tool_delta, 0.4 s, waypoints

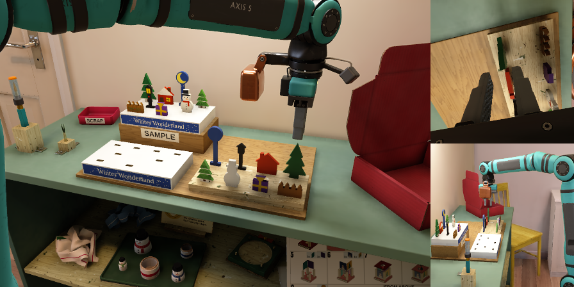R 176 309 681, -1 100 0, -32 0 -95, 24. Camera 454, 0 45 90, 100 1 0

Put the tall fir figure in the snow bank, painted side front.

R500500538500501500500
